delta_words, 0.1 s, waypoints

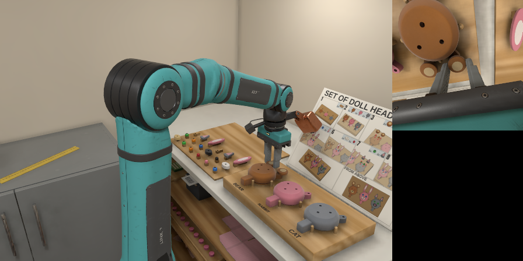R 230 596 1048, 0 100 0, -49 0 87, 33. Base. Camera 666, -1 41 91, 100 3 0

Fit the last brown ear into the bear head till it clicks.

R right 0 cw 1 open 10 B500500500
